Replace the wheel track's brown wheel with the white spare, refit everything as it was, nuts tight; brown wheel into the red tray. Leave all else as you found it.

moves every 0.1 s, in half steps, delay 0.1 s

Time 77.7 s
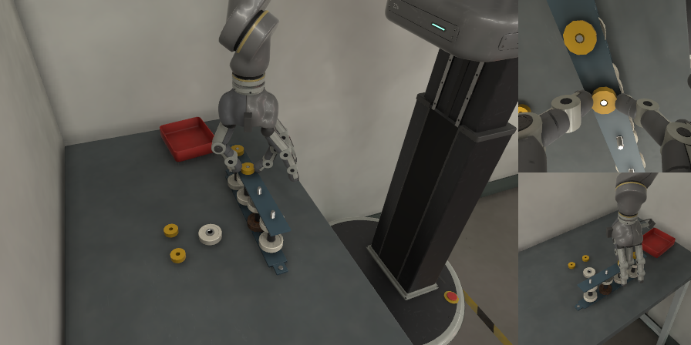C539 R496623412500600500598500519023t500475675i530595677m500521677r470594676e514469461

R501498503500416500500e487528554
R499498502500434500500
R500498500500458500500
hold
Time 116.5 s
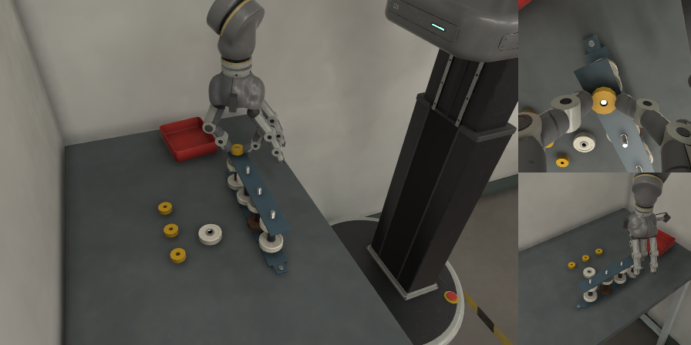C539 R490622429500600500599500511023t500475675i530595676m500521677r470595676e516466468

R500498500500410500500e494522552
R501498503500432500500
R502500501500458500500
R500500500500484500500
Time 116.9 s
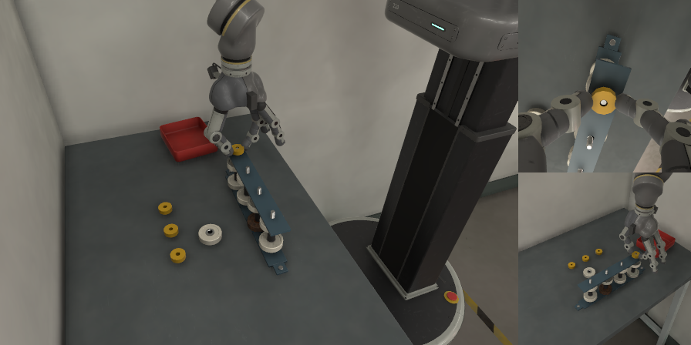C539 R490622429500600500581500558023t500475675i530595676m500521677r470595676e515469474

hold
hold
R502498501t500508498m500489497
R502496501t500502499m500497499
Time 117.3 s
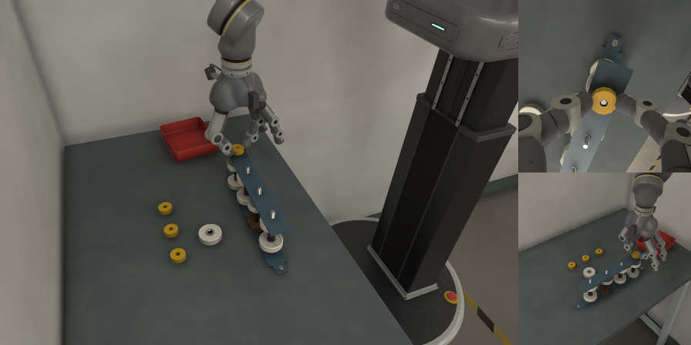C539 R490622429500600500579500561023t500475675i530595676m500521677r470595676e515470475

Rt500499500m500501500
R500498500500504500500t500498500m500502500
R500498500500522500500t500497500m500503500
R500498500500546500500t500496500m500504500
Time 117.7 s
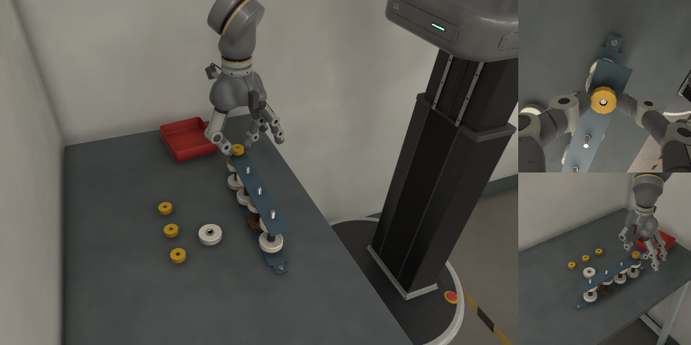C539 R490622429500600500584500555028t500473676i530595676m500523678r470595676e516469474

R500500500500574500500e505484467
R501500498500594500500t500498500i500512494m500504500r500512493
R501500498500600500500i500517491r500517491
R500500500500602500500i500517490r500519489
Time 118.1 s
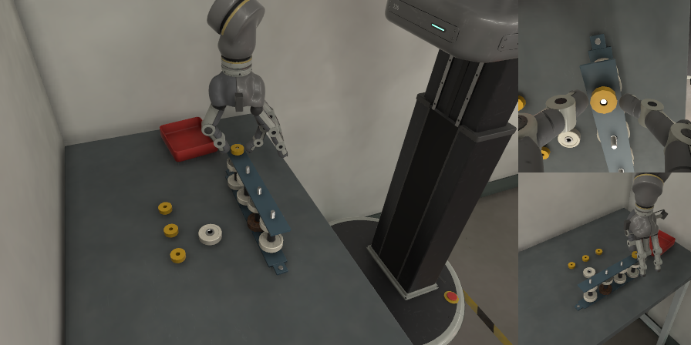C539 R490622429500600500600500491035t500470676i530604672m500527678r470604672e517466467

R500500500500604500500t500499500i500516489r500516489
R498500499500606500500i500513490m500501500r500512490
R498500499500606500500i500510492r500510492
R500498500500606500500i500507495r500509492
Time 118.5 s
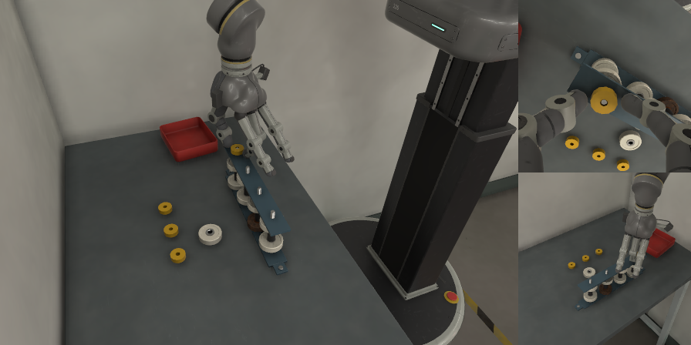C539 R490622429500600500562500422037t500469676i530620660m500529678r470619662e518463460

R500500500500608500500i500504497r500505496
R500500500500606500500r500503497
R500500500500606500500r500501499
R499500502500606500500
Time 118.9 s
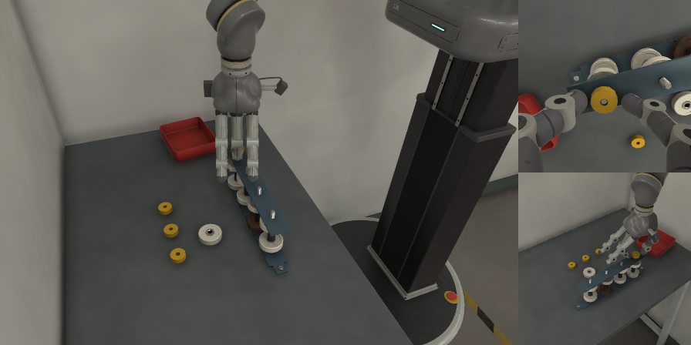C539 R490622429500600500484500401037t500469676i530624657m500529678r470624657e520461451

R499500502500606500500
R500500500500606500500
R500500500500606500500
R500500500500606500500
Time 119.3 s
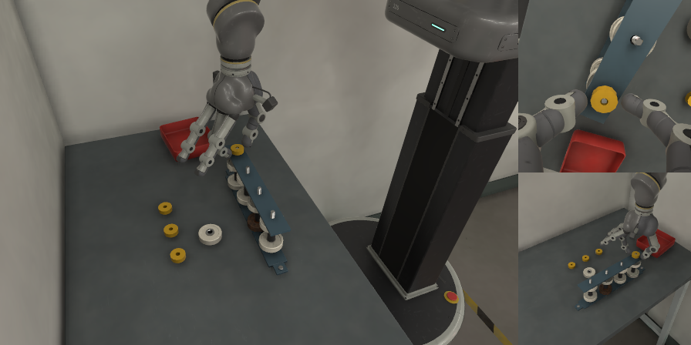C539 R489622429500600500422500437037t500469676i530624657m500529678r470624657e521461445

R500500500500606500500
R500500500500606500500
R500500500500606500500
R502500501500606500500
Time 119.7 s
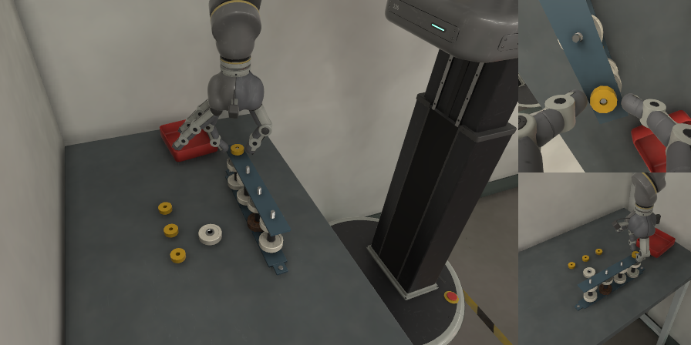C539 R489622429500600500401500515037t500469676i530624657m500529678r470624657e523460438

R502500501500606500500
R502500501500606500500
R502500501500606500500
R500500500500606500500
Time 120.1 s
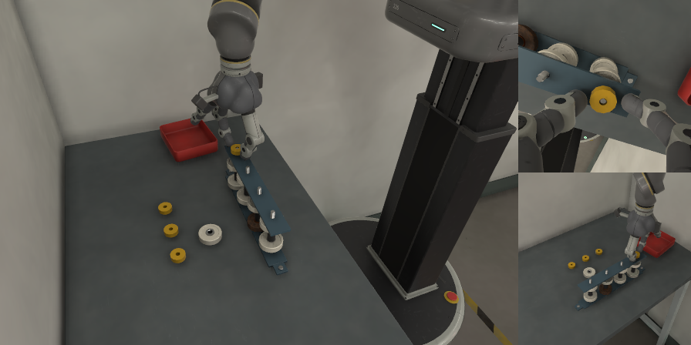C539 R490622429500600500445500584037t500469676i530624657m500529678r470624657e525461430

R500500500500606500500
R501500498502606501500
R503500499502606501500
R501500498500604500500
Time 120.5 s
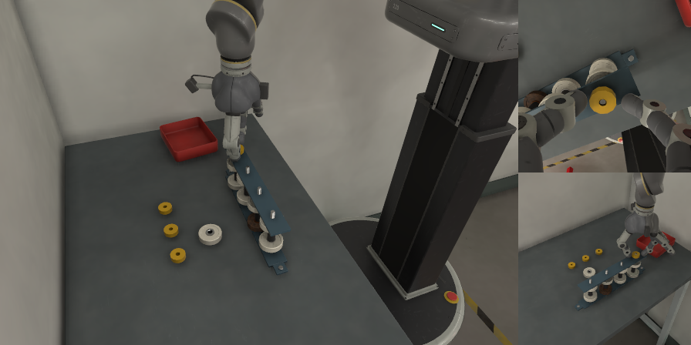C539 R490622429500600500535500594037t500469676i530624657m500529678r470624657e529463418

R500500500500604500500
R500500500500606500500
R501500498500606500500
R501502498502604501500
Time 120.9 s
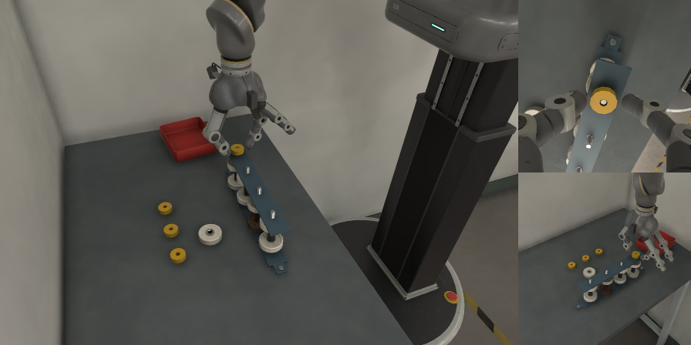C539 R490622429500600499593500538037t500469676i530624657m500529678r470624657e534468406

R500502500502588501500
R500500500500564500500
R501500503500536500500
R499500502500512500500
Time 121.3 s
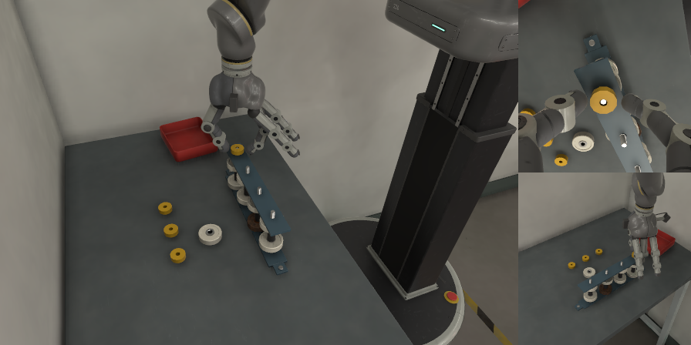C539 R490622429500600500599500487037t500469676i530624657m500529678r470624657e537472399

hold
hold
Rt500502500m500498500
Rt500505500m500495500
hold
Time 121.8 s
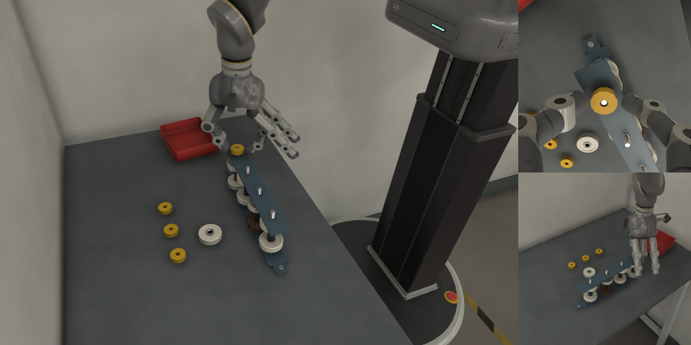C539 R490622429500600500599500487034t500470676i530624657m500527678r470624657e537472399

Rt500505500m500495500
Rt500505500m500495500
Rt500501500m500499500
Rt500504499i500498502m500494498r500498502
Rt500508497i500493506m500488495r500493506
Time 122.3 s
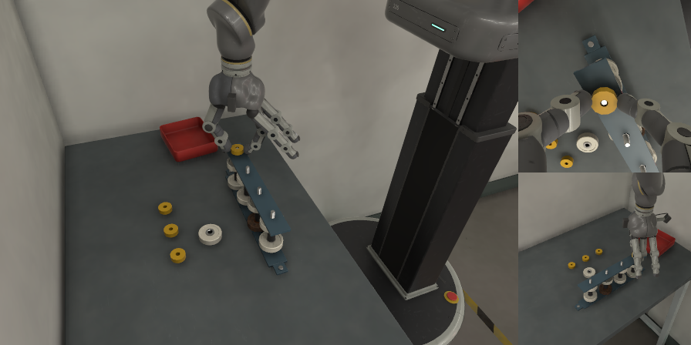C539 R490622429500600500599500487026t500474676i530624657m500523678r470624657e537472399

R500500500500498500500t500511496m500483494
R500500500500482500500i500492506r500492506
R502498501500458500500t500511496i500492506r500492506
R502498501500430500500i500492506r500492506
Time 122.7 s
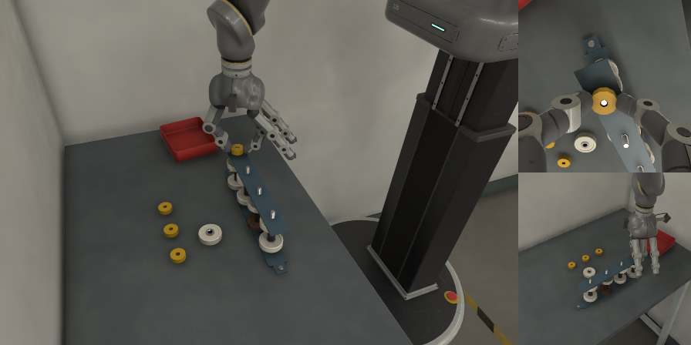C539 R490623429500600500600500497023t500475675i530616664m500521677r470616664e536470401

R502498501500406500500i500492505r500492505e479474546
R502498501500394500500i500492505r500492505
R500498500500392500500i500492505r500492505
R500498500500394500500i500492505r500492505
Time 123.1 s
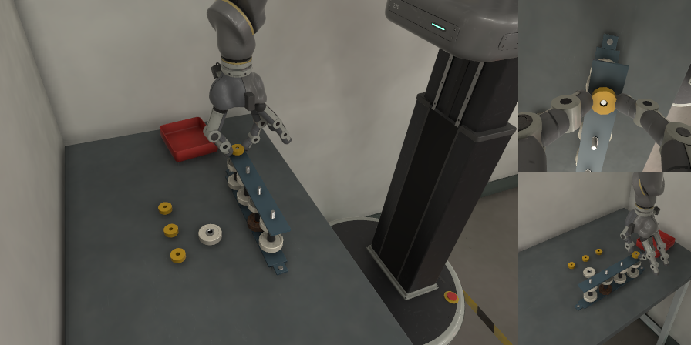C539 R490623429500600500583500556023t500475675i530608670m500521677r470608670e533466409

R502498501500394500500i500492504r500492504
R502498501500392500500
R500498500501392498500
R500498500501394498500i500496502r500496502
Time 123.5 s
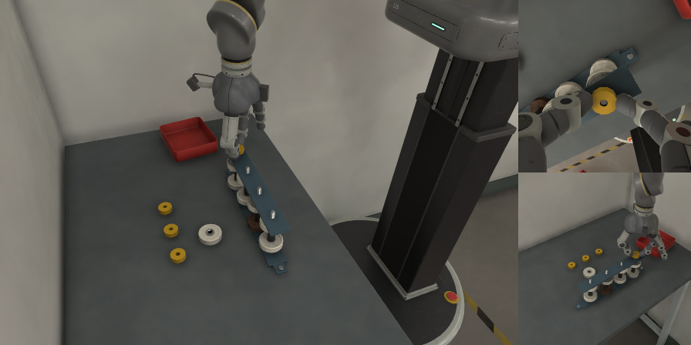C539 R490622429500600500504500600023t500475675i530598675m500521677r470598675e528462421

R502498501498394499500
R501498503498394499500
R500498500498394499500
R500498500500394500500
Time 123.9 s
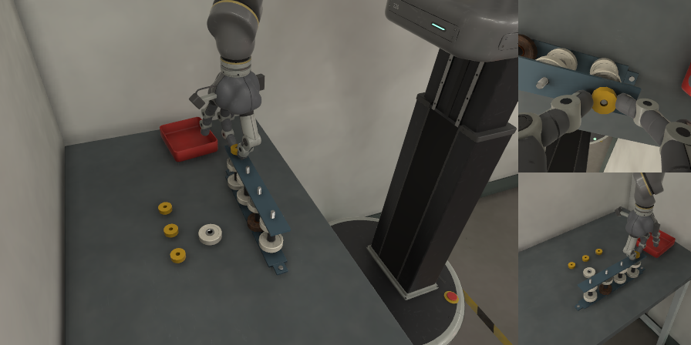C539 R490622429500600500429500570023t500475675i530595676m500521677r470595676e525461430

R502498501500394500500
R502498501500394500500
R500498500500394500500
R500498500501394498500
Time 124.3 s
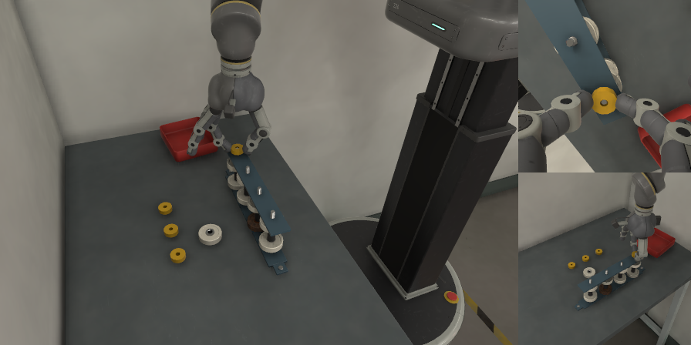C539 R490622429499600500400499495023t500475675i530595677m500521678r470595677e523460437

R500498500501394498500
R500498500498394499500e489502545
R500498500498394499500
R502498501500392500500
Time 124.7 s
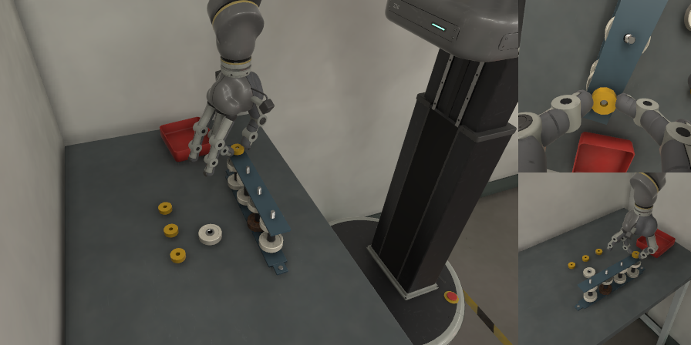C539 R490622429500600500437500423023t500475675i530595677m500521678r470595677e521461446

R500498500500392500500
R500498500500394500500
R502498501500394500500
R502498501500394500500
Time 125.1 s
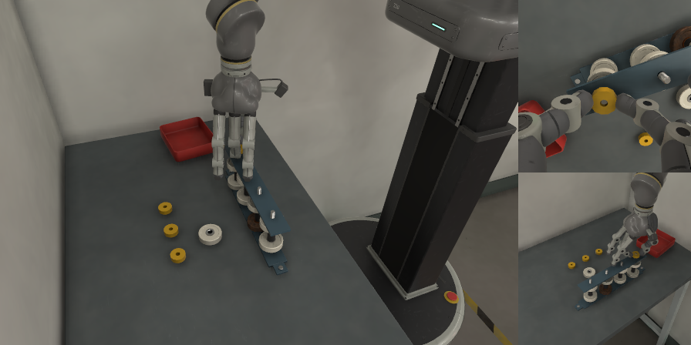C539 R490622429500600500515500401023t500475675i530595677m500521678r470595677e519462454

R500498500500394500500
R500498500500394500500
R502498501500394500500
R502498501500394500500
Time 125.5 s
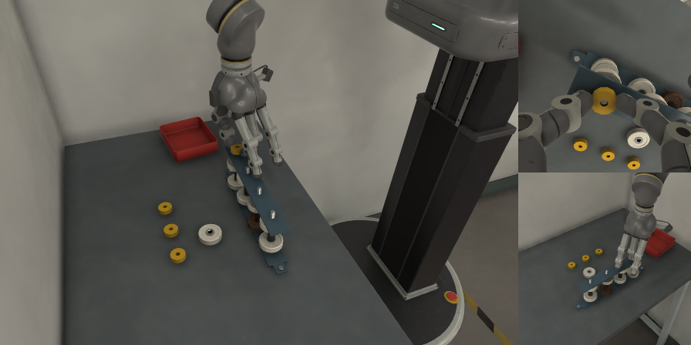C539 R490622429500600500583500444023t500475675i530595677m500521678r470595677e517464463

R502498501500396500500
R502498501500398500500
R502498501500398500500e495518543
R500498500500412500500e495522550
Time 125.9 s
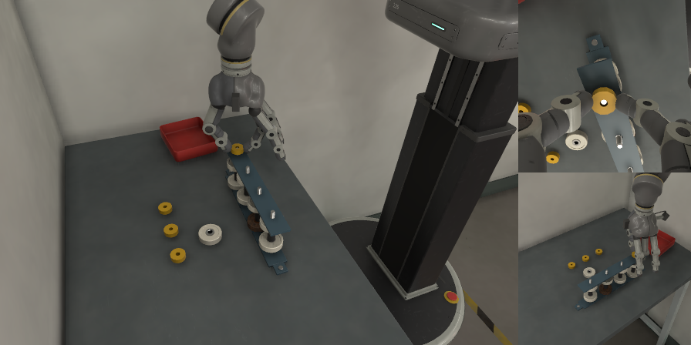C539 R490622429500600500598500521023t500476675i530595677m500521678r470595677e516467471

R500500500500432500500
R500498500500458500500
R503496499500484500500
R502496501
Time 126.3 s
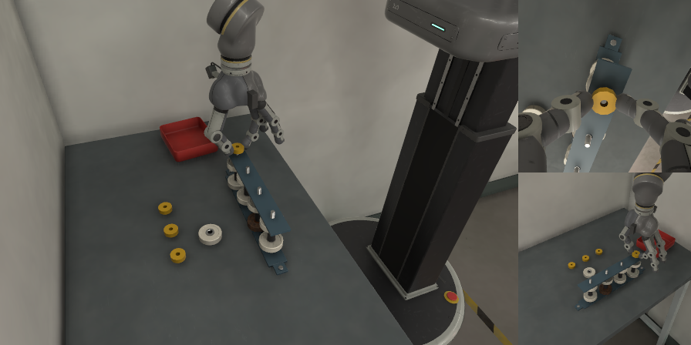C539 R490622429500600500579500561023t500476675i530595677m500521678r470595677e516469476

hold
R500498500500500500500
hold
hold
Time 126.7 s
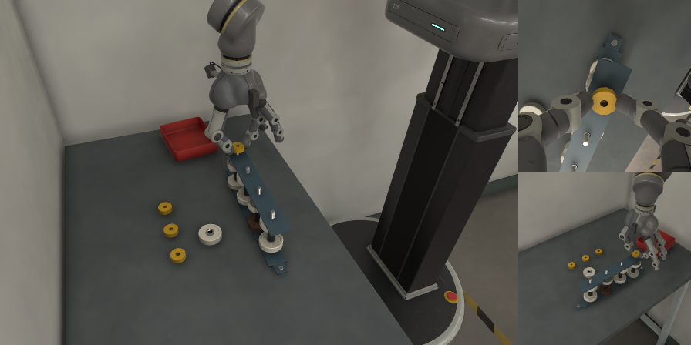C539 R490621429500600500579500561023t500476675i530595677m500521678r470595677e516469476

R500490500
R500474500
R493466500500514500500
R482468498500536500500
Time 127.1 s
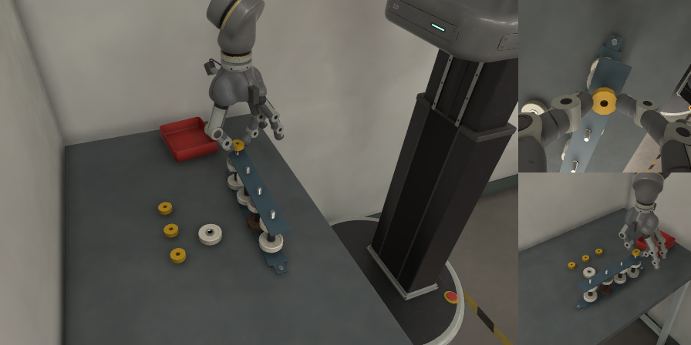C539 R490617429500600500580500560023t500476675i530595677m500521678r470595677e518466476

R465478495500560500500
R450494493500584500500
R443508491498598499500
R442516490500600500500
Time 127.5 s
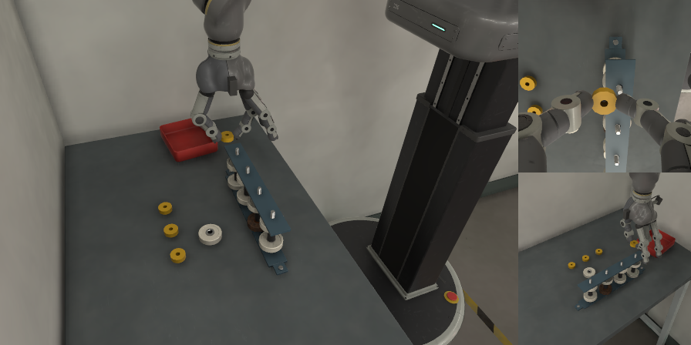C539 R481614428500600500599500511023t500476675i530595677m500521678r470595677e517467474

R442518492502602501500e479526474
R443520491500602500500e479528474
R441520491499602502500e481528468
R442520492501602503500e483526464
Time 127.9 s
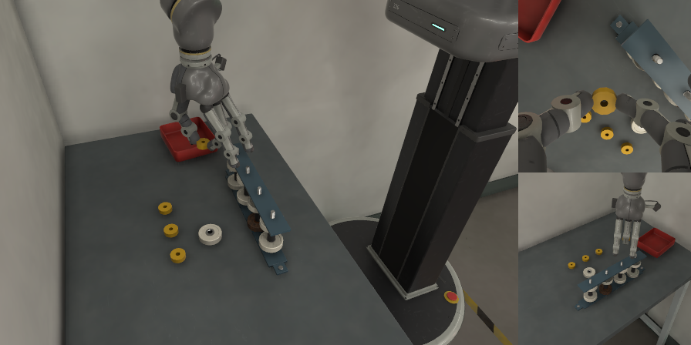C539 R468618426501600500578499437023t500476675i530595677m500521678r470595677e512473467

R442520492502602501500
R442520492500602500500
R442530492499602502500
R442544492501600503500
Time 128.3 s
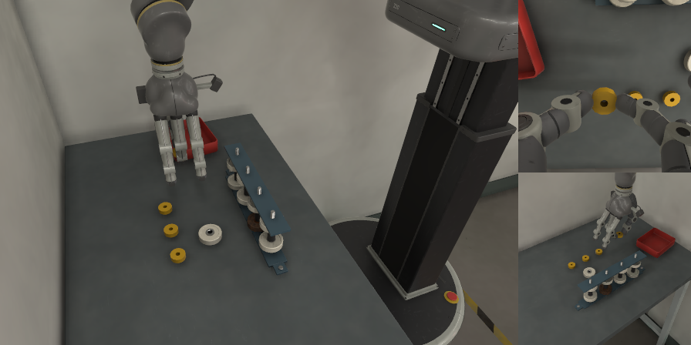C539 R455623424501600500509500400023t500476675i530595677m500521678r470595677e508481459

R450562493502588501500
R461580493500568500500
R478580497499540502500
R492564502501518503500
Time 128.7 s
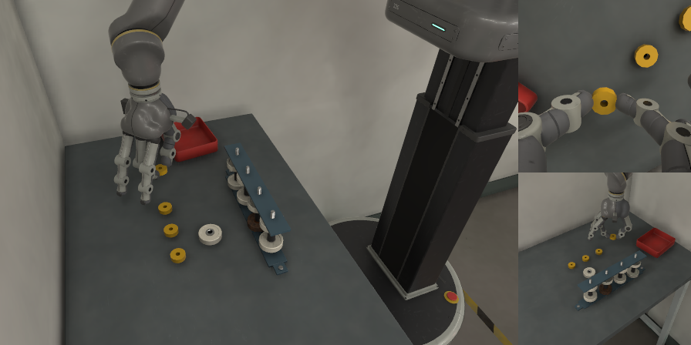C539 R446636422501600500454501411023t500476675i530595677m500521678r470595677e504493452

R498544499
R500528500
R500514500
R502506501
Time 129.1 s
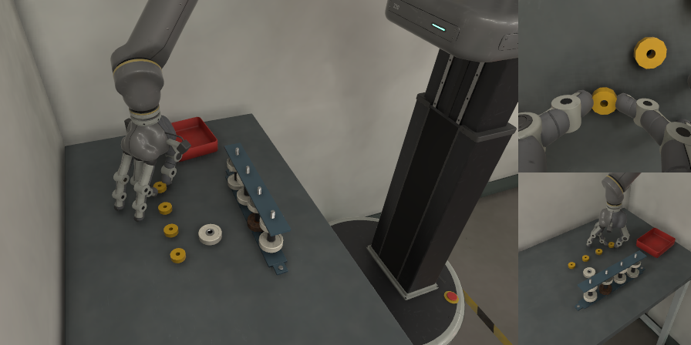C539 R444647422500600500447501415023t500476675i530595677m500521678r470595677e502503450

R502502501
hold
Rt500510497
Rt500505499m500492498
R500500500t500499500m500500501
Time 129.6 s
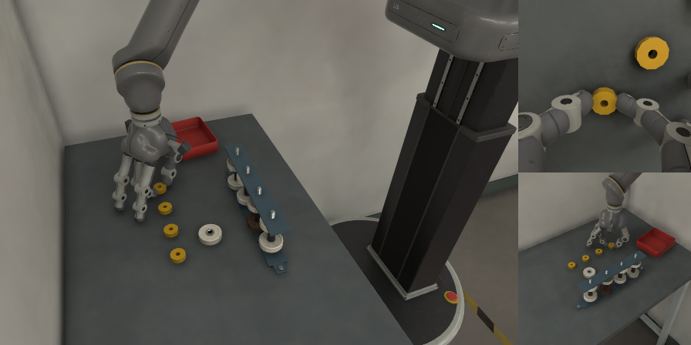C539 R444647422500600500447500415023t500475675i530595677m500521678r470595677e502503450

Rt500498500m500502500
R500500500t500497500m500503500
R500498500t500497500m500504500
Rt500491500i500510495m500511500r500510495
R500488500t500490500i500517491m500512500r500517491
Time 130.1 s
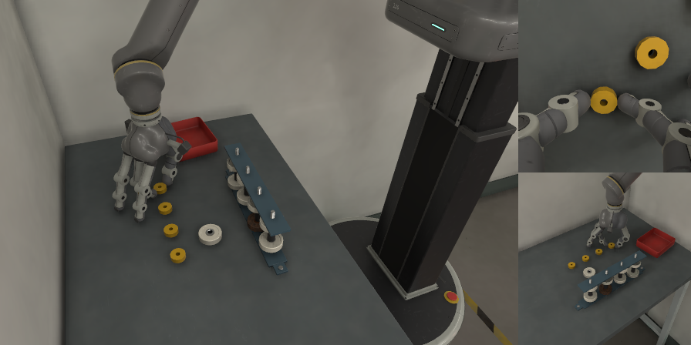C539 R444647422500600500447500415033t500471676i530596676m500526678r470596676e502503450

R502474501t500491500i500521487r500521487
R506452499500494500500i500519487r500519487
R513430495500482500500
R530420491500460500500i500509493r500509493
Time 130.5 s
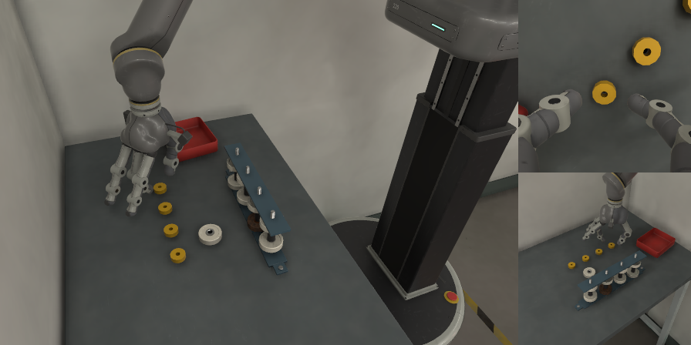C539 R446637422500600500453500412050t500462676i530620662m500536678r470620661e504493451

R549422485500438500500i500505496r500505496
R563438478501420498500
R572454476501408498500
R574468475501404498500i500501499e519458525
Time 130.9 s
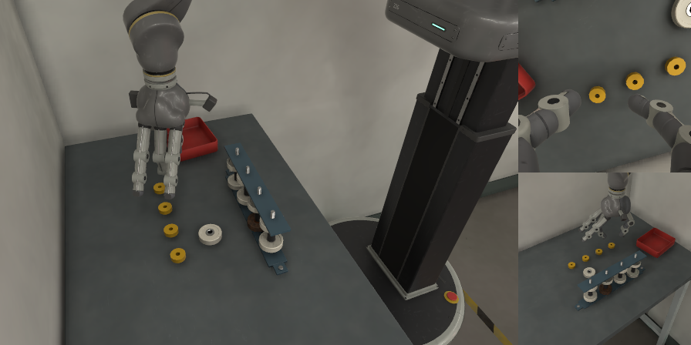C539 R459623418499600500509500400051t500462676i530624658m500536678r470624658e510477455

R574474475501402498500e517466521
R576476477499402497500
R576476474499404497500
R574478475501404498500
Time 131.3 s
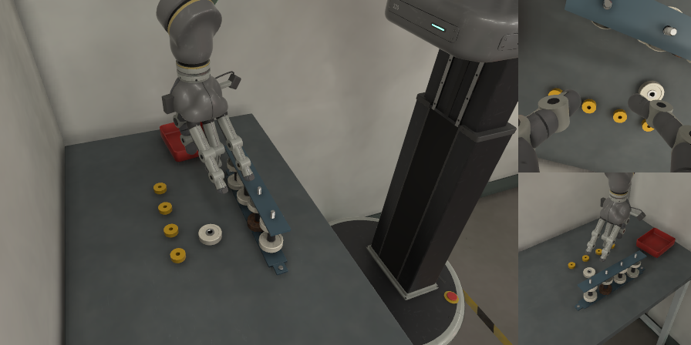C539 R475617412500600500575500434051t500462676i530625657m500536678r470624657e514469459

R574478475501404498500
R574484475501404498500
R574492475501406498500
R565512479499418497500
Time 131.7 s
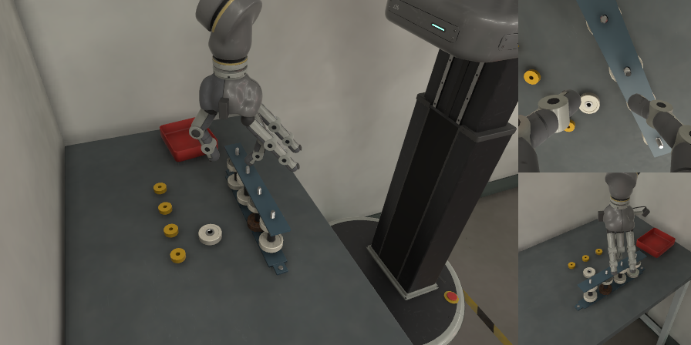C539 R492613407500600501600500503051t500462676i530625657m500536678r470624657e518464458

R547536484498436499500
R528552490500462500500
R512552496500486500500
R503542499
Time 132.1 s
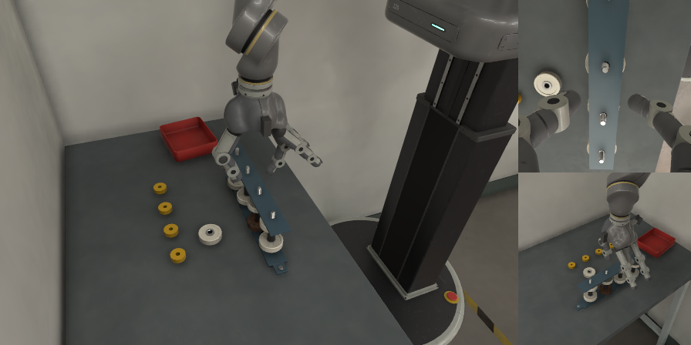C539 R499623404500600500594500535051t500462676i530625657m500536678r470624657e514469453

R500528500
R500516500
R500504500500500500500
hold
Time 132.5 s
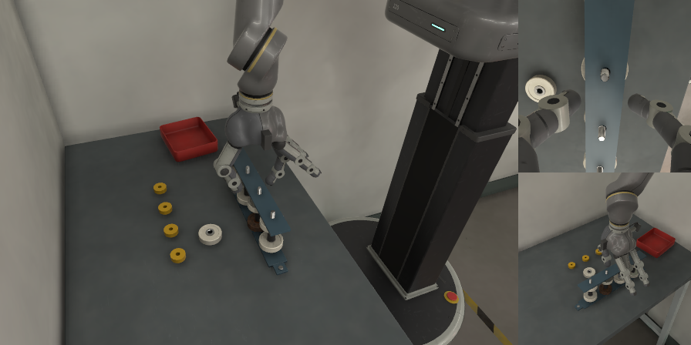C539 R499627404500600500594500535051t500462676i530625657m500536678r470624657e513472451

hold
Rm500499500
Rt500509500m500491500
Rt500512500m500488500
Rm500488500
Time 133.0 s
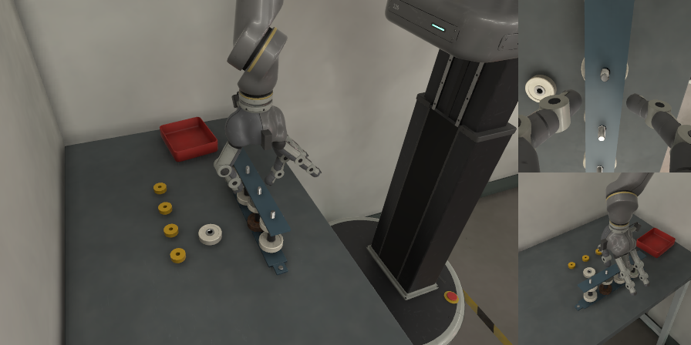C539 R499627404500600500594500535040t500467676i530625657m500530678r470624657e513472452

Rt500502500i500499500m500496499
Rt500510497i500496503m500483494r500496503
Rt500518493i500493506m500470487r500493506
Rt500523491i500492506m500466485r500493506
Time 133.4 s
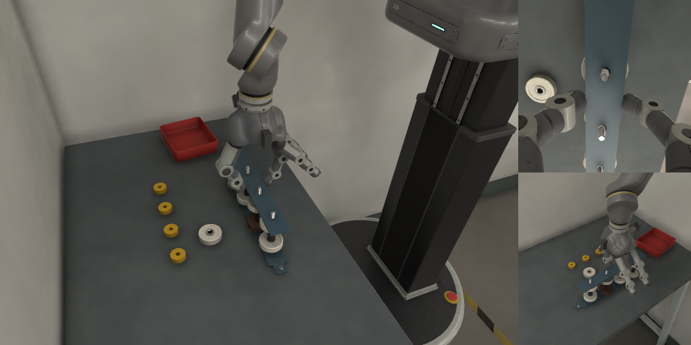C539 R499627404500600500594500535035t500469676i530621660m500527678r470621660e513472452

Rt500525491i500492506m500465485r500492506
Ri500492506r500492506
Ri500492505r500492506
R502492501i500492505r500492505
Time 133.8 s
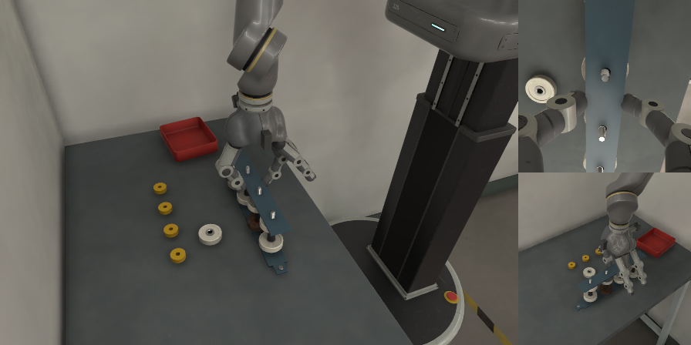C539 R499627404500600500594500535034t500470675i530612667m500527677r470612667e513472451

R502482501i500492505r500492505
R500474500i500492505r500493504
R500470500i500492505r500493504
R500468500i500491504r500494503
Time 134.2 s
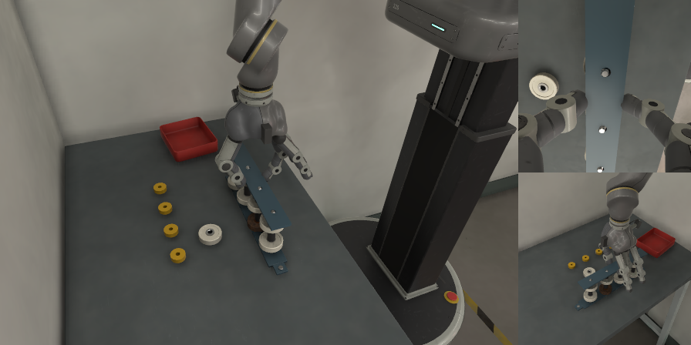C539 R499622404500600500594500535034t500470675i530602673m500527677r470604672e515469453

R498464499e512480522
R485458497i500495502r500496502
R466456496r500496502
R442474492
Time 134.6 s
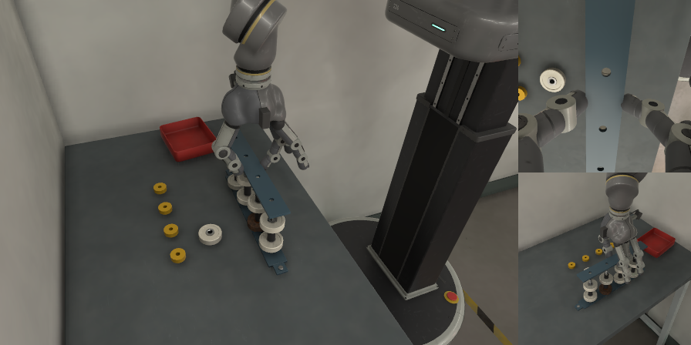C539 R496613404500600500594500535034t500470675i530595676m500527677r470598675e517465458

R421502488
R410524487
R407532488
R408534486
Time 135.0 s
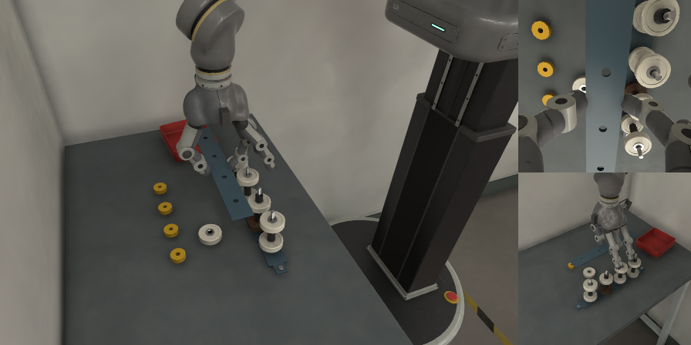C539 R477617401501600500594499535034t500470675i530595676m500527677r470596676e511475459

R410534487
R414542488
R423556489
R444570494
